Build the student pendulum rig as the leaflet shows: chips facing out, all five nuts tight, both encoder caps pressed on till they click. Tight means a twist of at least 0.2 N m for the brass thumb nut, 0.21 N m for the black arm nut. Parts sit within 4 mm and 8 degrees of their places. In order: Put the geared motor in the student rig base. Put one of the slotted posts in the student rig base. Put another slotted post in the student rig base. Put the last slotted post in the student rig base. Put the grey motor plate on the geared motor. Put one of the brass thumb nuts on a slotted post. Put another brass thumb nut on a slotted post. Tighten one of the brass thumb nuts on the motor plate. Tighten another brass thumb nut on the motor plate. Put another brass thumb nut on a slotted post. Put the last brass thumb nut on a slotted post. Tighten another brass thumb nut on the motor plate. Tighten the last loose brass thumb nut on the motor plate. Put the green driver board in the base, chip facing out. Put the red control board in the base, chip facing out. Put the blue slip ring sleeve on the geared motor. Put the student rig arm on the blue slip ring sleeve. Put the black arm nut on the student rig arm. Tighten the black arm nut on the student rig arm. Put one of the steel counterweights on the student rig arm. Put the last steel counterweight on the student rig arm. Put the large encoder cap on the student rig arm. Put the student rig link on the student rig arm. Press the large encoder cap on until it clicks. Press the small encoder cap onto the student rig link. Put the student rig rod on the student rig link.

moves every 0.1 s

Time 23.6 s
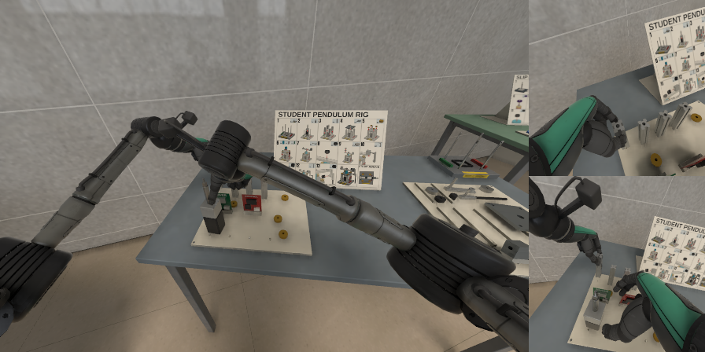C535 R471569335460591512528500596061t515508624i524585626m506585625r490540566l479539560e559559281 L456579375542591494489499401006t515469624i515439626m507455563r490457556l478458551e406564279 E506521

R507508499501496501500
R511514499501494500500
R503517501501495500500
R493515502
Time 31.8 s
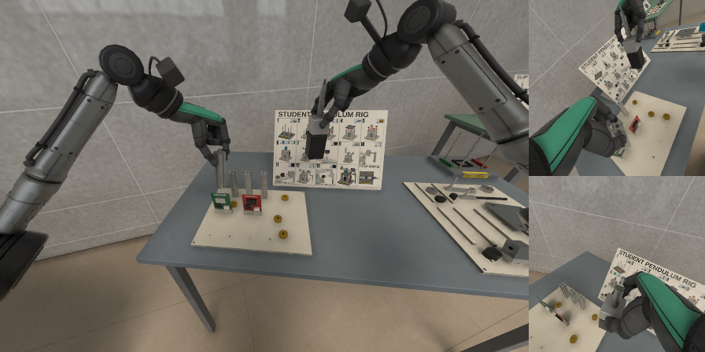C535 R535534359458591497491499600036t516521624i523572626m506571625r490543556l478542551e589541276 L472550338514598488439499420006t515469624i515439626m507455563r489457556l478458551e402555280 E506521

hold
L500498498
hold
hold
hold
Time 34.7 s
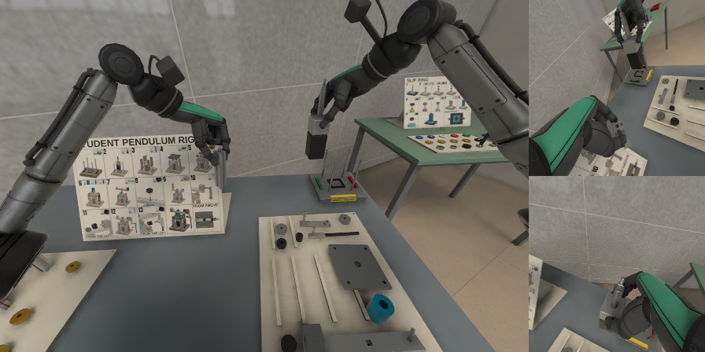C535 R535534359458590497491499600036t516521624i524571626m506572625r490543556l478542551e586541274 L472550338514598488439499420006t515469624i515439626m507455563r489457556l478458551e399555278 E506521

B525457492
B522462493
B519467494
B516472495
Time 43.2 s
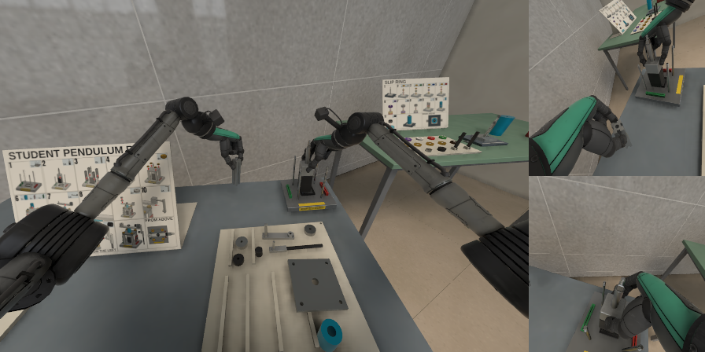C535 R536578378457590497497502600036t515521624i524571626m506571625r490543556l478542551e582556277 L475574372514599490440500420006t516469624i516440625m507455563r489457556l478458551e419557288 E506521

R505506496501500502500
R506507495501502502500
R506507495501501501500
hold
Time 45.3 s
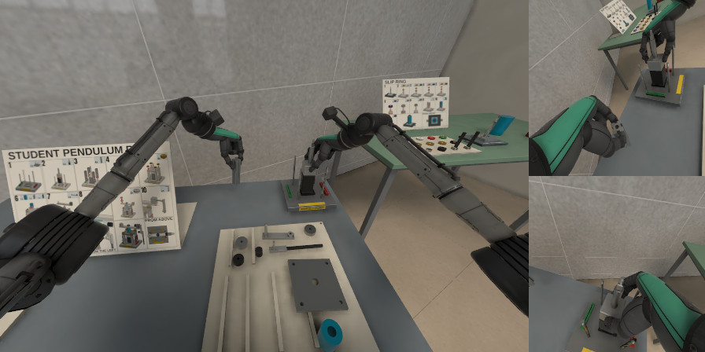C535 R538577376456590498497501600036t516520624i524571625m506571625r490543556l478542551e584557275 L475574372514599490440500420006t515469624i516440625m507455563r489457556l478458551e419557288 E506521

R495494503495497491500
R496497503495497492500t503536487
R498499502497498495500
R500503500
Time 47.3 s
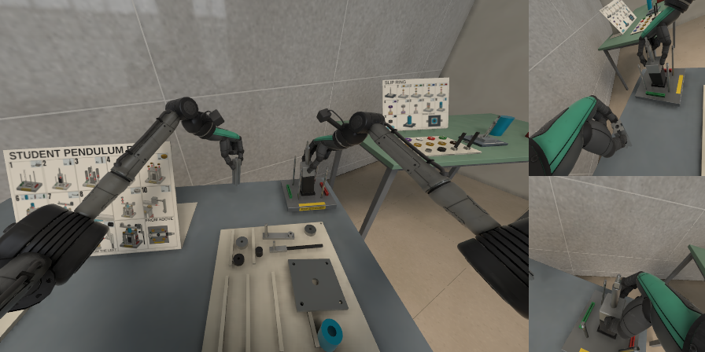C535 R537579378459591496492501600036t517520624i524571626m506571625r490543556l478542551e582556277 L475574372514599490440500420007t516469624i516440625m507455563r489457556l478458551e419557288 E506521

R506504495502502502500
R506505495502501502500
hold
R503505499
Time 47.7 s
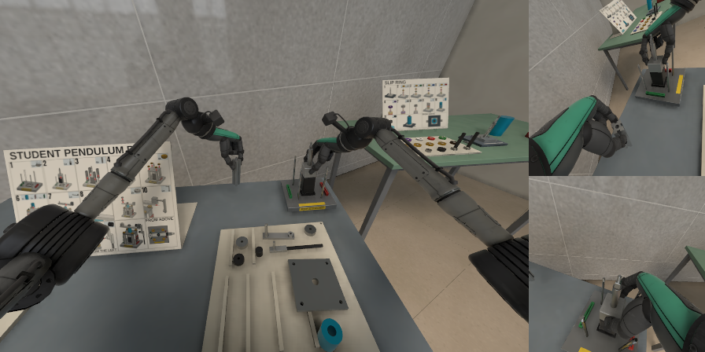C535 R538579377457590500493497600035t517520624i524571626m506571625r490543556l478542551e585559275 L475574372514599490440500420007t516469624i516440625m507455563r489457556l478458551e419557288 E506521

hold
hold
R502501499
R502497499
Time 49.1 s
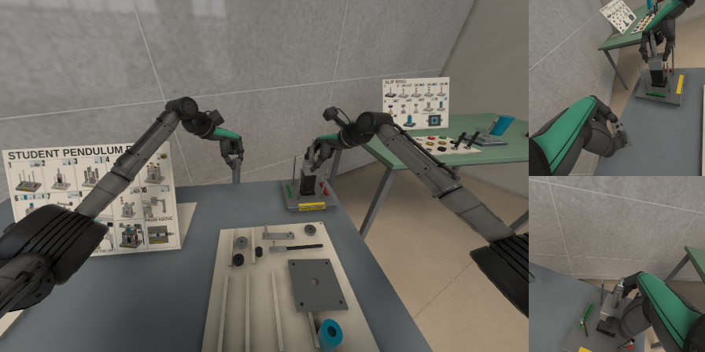C535 R538577376457590499493498600036t514521624i524571626m506572626r490543556l478542551e585558275 L475574372514599490440500420007t516469624i516440625m507455563r489457556l478458551e419557288 E506521

hold
R496497502495502494500
R492496505491504489500
R493498504493503491500
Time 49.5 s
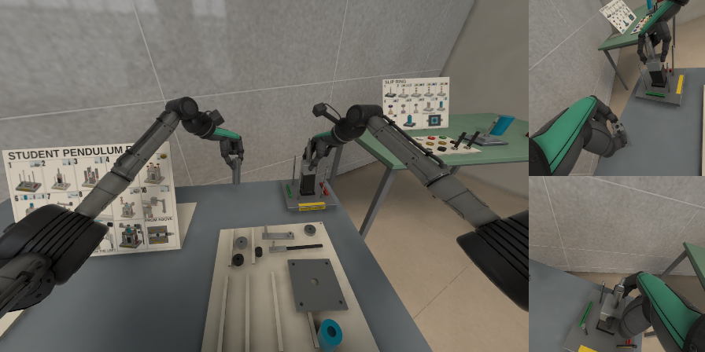C535 R536576378465593493497507600036t514521624i524571626m506572626r490543556l478542551e580553278 L475574372514599490440500420007t516469624i516440625m507455563r489457556l478458551e419557288 E506521

R498502501t506536487m500482493
R501502499
hold
hold
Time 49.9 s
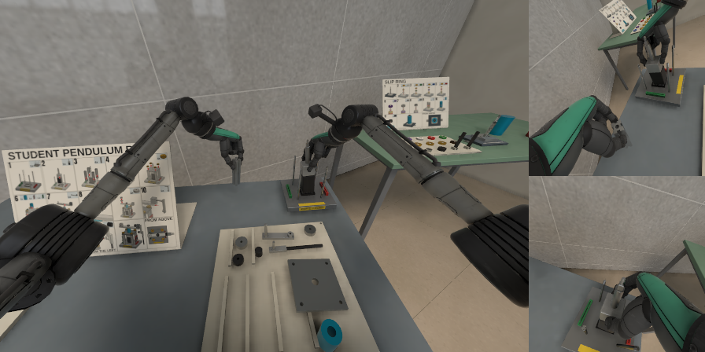C535 R536578378466594492497508600036t515521624i524571626m506572626r490543556l478542551e578552279 L475574372514599490440500420007t516469624i516440625m507455563r489457556l478458551e419557288 E506521

R500497499
hold
hold
R500498500
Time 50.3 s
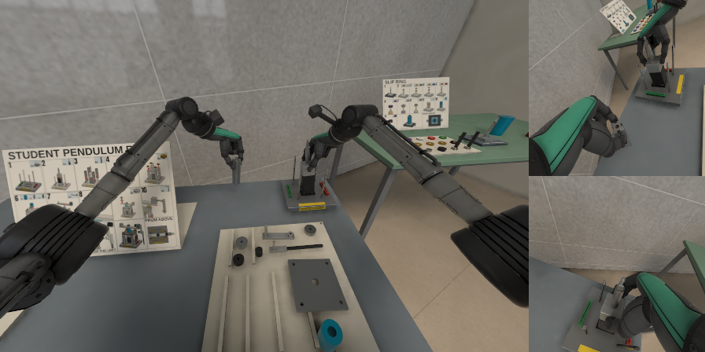C535 R536578378466594492497508600036t515521624i524571626m506572626r490543556l478542551e578552279 L475574372514599490440500420007t516469624i516440625m507455563r489457556l478458551e419557288 E506521

R496498503
R493497505
R497497502502497502500
R503498498504495504500
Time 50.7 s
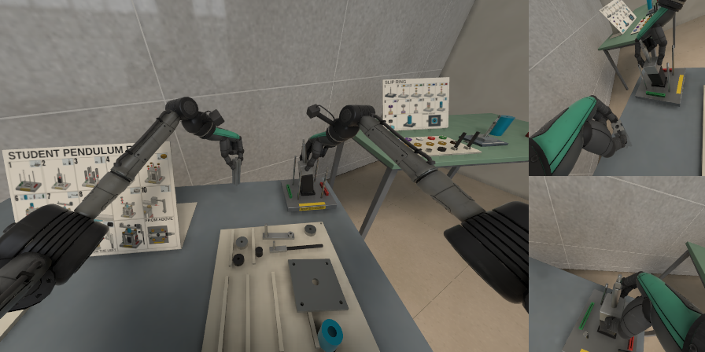C535 R535578379465593492495507600036t516521624i524571626m506571626r490543556l478542551e576552280 L475574372514599490440500420007t516469624i516440625m507455563r489457556l478458551e419557288 E506521

R505500495505502505500e518511491
R503500494504510504500e520512489
R502501496503504503500e512508493
R503502499502495502500
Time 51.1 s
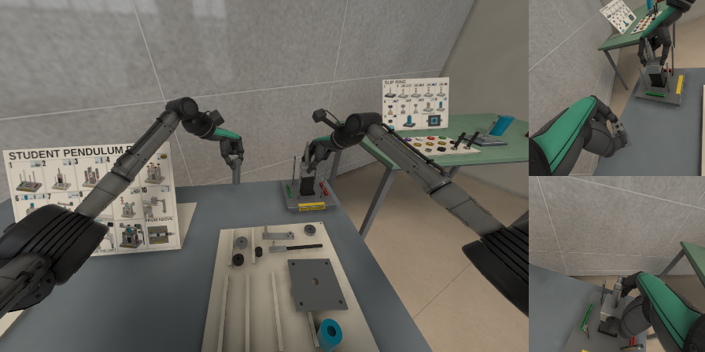C535 R536579378460592498498502600036t514521624i524571626m507572626r490543556l478542551e582556277 L475574372514599490440500420007t516469624i516440625m507455563r489457556l478458551e419557288 E506521

R504501499502495502500
R504500496502501502500
R504500495502502502500
R504501495502501502500 Lt501483495
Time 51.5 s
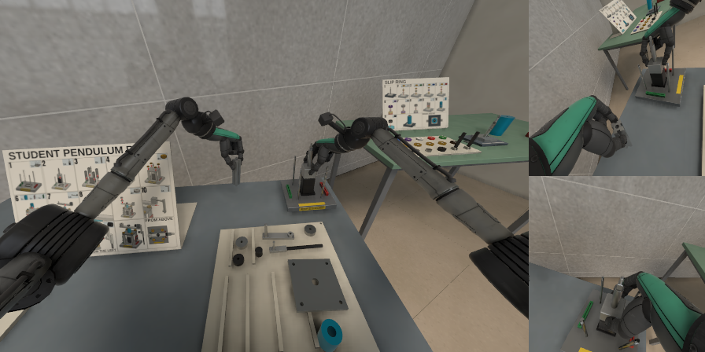C535 R538580377458591499497499600036t515521624i524571626m507572626r490543556l478542551e585558275 L475574372514599490440500420007t516469624i516440625m507455563r489457556l478458551e419557288 E506521

Rt506536487i497481494
R501500498
hold
hold
Rt503519496i499490498m499491497 L509493502499496499500
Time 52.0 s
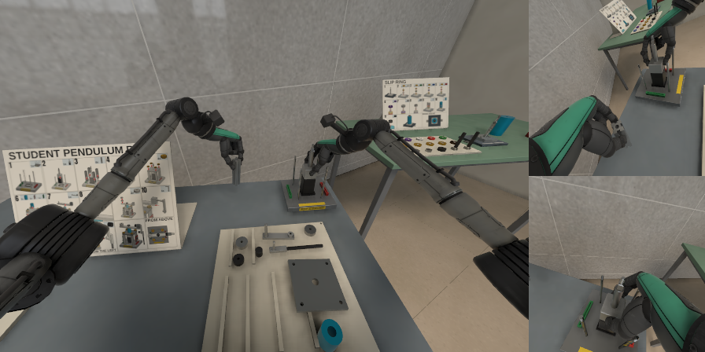C535 R538580376457590500497498600036t515521624i524571626m507572626r490543556l478542551e586559274 L475574372514599490440500420006t515469624i516440625m507455563r489457556l478458551e419557288 E506521

R500498499t500499500i500499500m500499500 L519487505499492497500
Ri500501500m500501500 L530481506499488496500
Rt500499500i500502500m500501500 L535478508498485495500
Rt501499500i500502500m500502500 L539476509498484494500
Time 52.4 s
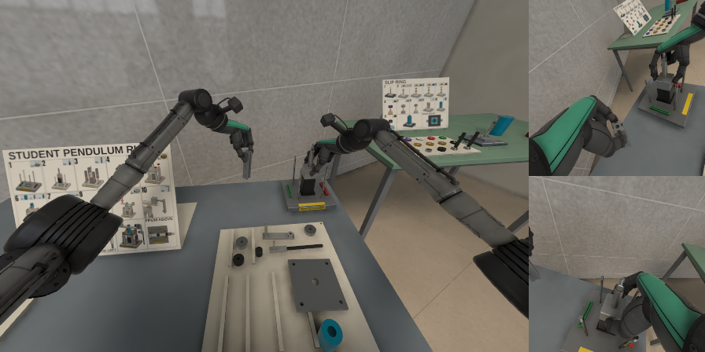C535 R538580376457590500497498600040t515518624i524574626m506574626r490543556l478542551e586559274 L486568375521597490454501411006t515469624i516440625m507455562r489457556l478458551e426554291 E506521

R501497499t500498500i500502500m500502500 L540475509498483494500
R507490499500500501500t500493499i500507499m500507499r500498504l501498502 L541475509498483494500
R515481500t500491500i500510500m500510499r500499503l500499503 L541475509498483494500
R520470500t500494500i500507500m500507499r500498507l501498505 L541475509498483494500
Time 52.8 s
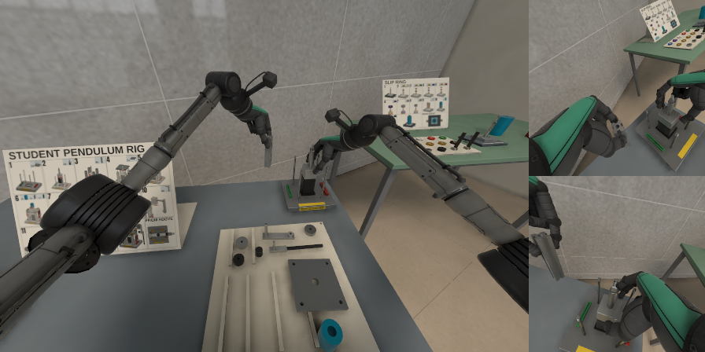C535 R541576376457590500497499600053t515512624i524581626m506581626r490542558l478541553e587557274 L504558380531595493477500403006t515469624i516440625m507455562r489457556l478458551e440547295 E506521

R521463500500500499500r500499504l500499503 L541475509499483494500
R526473504500502494500r500500504 L539477508499483494500
R531491508500504489500m500499500r500500502l500500502 L536481507498484495500
R531512512499505486500r500500502 L527494506499488496500
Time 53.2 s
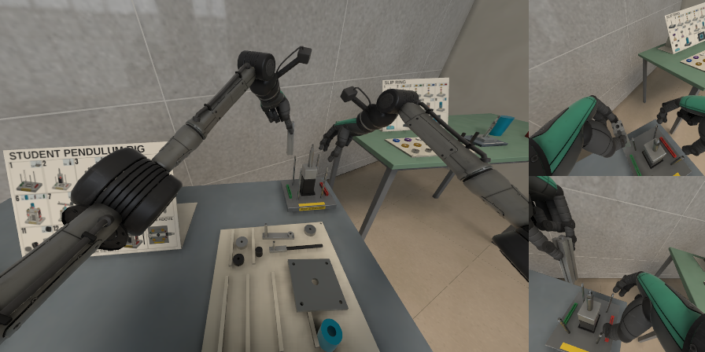C535 R552566378464593501500499600059t515510624i524584626m506584625r490541563l478540556e588550275 L521548384540592499501498400006t515469624i516440625m507455562r489457556l478458551e456537295 E506521

R528524513499505485500r500500502 L516508503500493498500
R521526511500504487500r500500502l500500502 L505510502500497499500
R515520509500503490500r500499501 L501503501
R509511504500502494500r500499501
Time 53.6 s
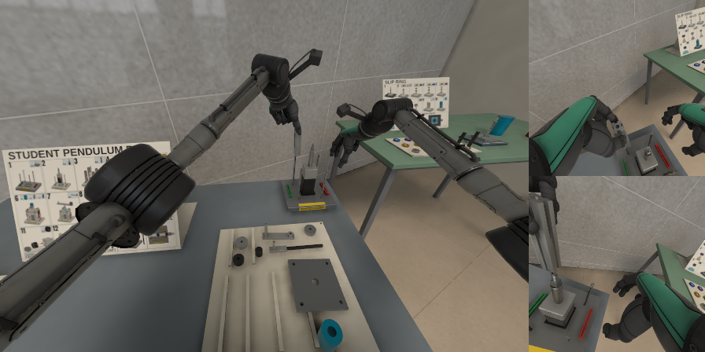C535 R563576383481598501506500600058t515510624i524584626m506583625r490541566l478540559e586549276 L525551385542591501508498400006t515469624i516440625m507455562r489457556l478458551e459536294 E506521

Rl501499501
hold
hold
hold
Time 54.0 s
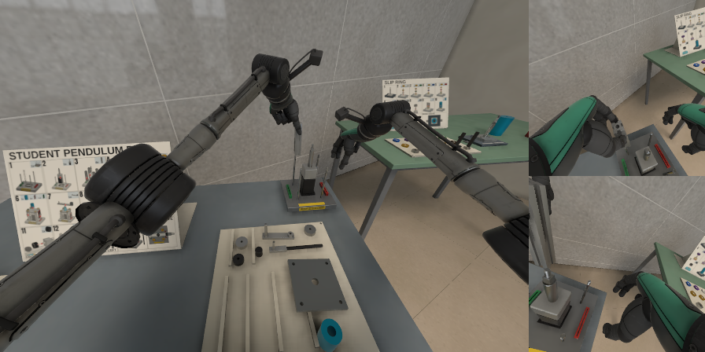C535 R564577383483599502506499600058t515510624i524584626m506583625r490540566l479539560e586549277 L525551385542591501508498400006t515469624i516440625m507455562r489457556l478458551e459536294 E506521

hold
R499500500
L499500500
hold
hold
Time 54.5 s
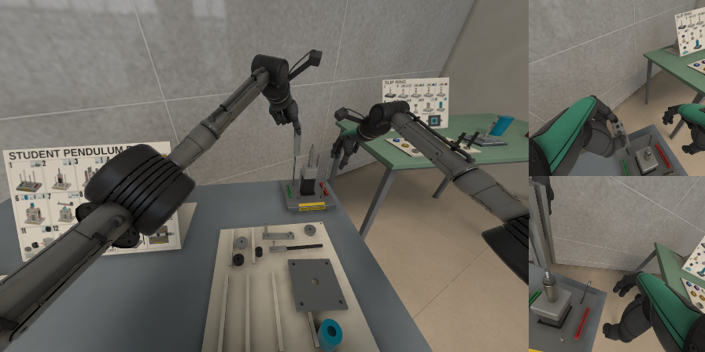C535 R564577383483599502506499600058t515510624i524584626m506583625r490540566l479539560e585549277 L525551385542591501508498400006t515469624i516440625m507455562r489457556l478458551e459536294 E506521

hold
L500499500500500501500
L500500500500500502500
L501500500501500503500e500494500
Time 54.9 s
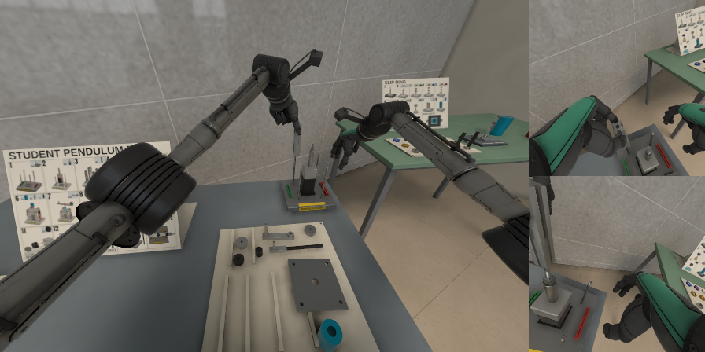C535 R564577383483599502506499600058t515510624i524584626m506583625r490540566l479539560e585549277 L525551385541591501508498400006t515469624i516440625m507455562r489457556l478458551e460536294 E506521

Le499494501
L499502500500500502500
L500505499
L500508499
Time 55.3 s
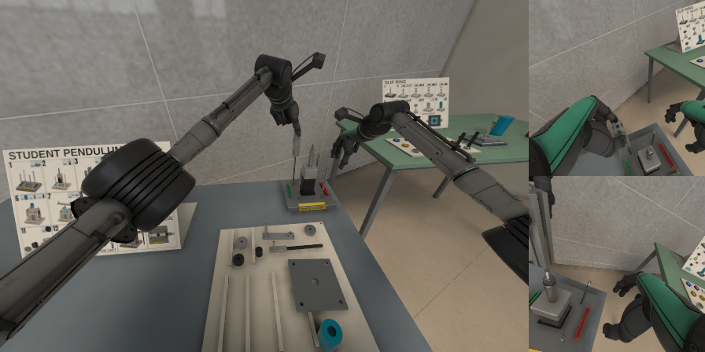C535 R564577383483599502506499600058t515510624i524584626m506583625r490540566l479539560e585549277 L525552385538593502508499400006t515469624i516440625m507455562r489457556l478458551e460535294 E506521

R500500500 L500508500
hold
hold
hold
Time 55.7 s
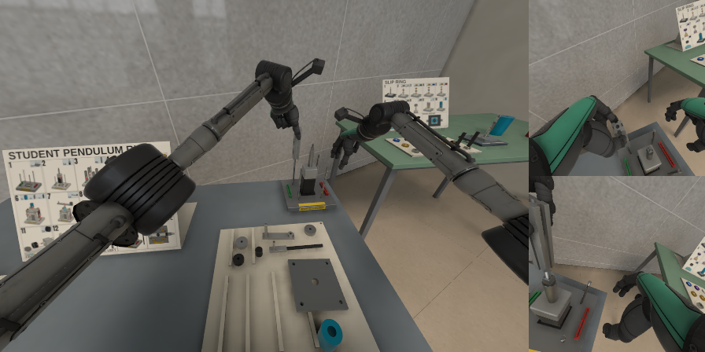C535 R564577383483599502506499600058t515510624i524584626m506583625r490540566l479539560e585549277 L525555385538593502508499400006t515469624i516440625m507455562r489457556l478458551e459536294 E506521

L499509499e494505501
L499521500e491511501
L499532500
L500540501
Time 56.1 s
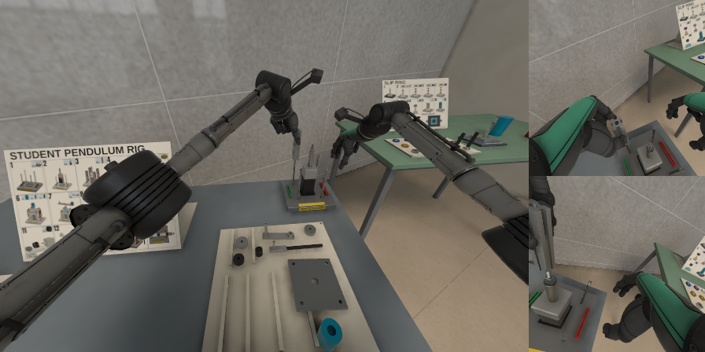C535 R564577383483599502506499600058t515510624i524584626m506583625r490540566l479539560e585549277 L525561385538592502508499400007t516469625i516440625m507455562r489457556l478458551e457540295 E506521

L500544501
L500538500
L500532498
L500527499
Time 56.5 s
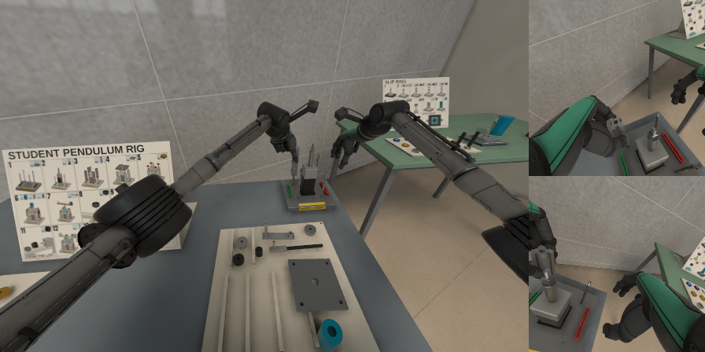C535 R564577383483599502506499600058t515510624i524584626m506583625r490540566l479539560e585549277 L525578385538593501508498400007t515469625i516440625m507455562r489457556l478458551e455549294 E506521

L500521500
L500516500
L500508499t503483495
L500502499
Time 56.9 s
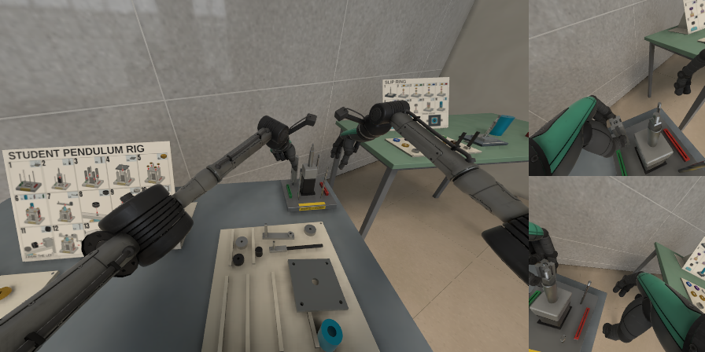C535 R564577383483599502506499600058t515510624i524584626m506583625r490540566l479539560e585549277 L525585385538592501508498400006t515469625i516440625m507455562r489457556l478458551e455553293 E506521

hold
hold
hold
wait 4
L501499500e497495501
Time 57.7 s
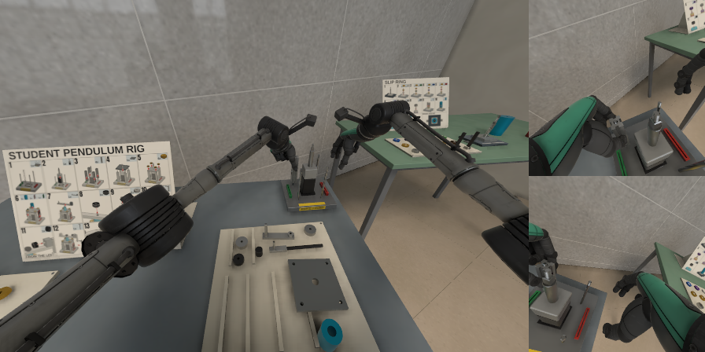C535 R564577383483599502506499600058t515510624i524584626m506583625r490540566l479539560e585549277 L525585385538593502508499400007t516469625i516440625m507455562r489457556l478458551e455553293 E506521

Le494488503
L501498499e492484504
Le493483503
Le495482503
